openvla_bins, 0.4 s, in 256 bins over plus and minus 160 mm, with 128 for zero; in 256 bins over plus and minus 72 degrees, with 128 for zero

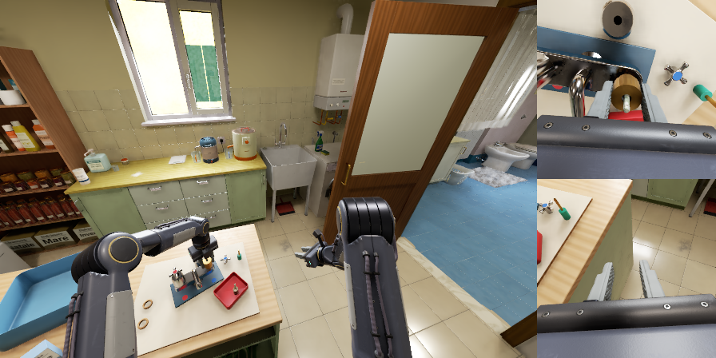R 144 325 795, -51 26 82, 75 -33 57, 34. L -275 374 806, 0 86 51, 75 -33 57, 36. Base. Camera 822, 0 -86 -51

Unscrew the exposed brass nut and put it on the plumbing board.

128 128 128 128 128 128 79 128 127 128 128 56 86 61 128 128 128
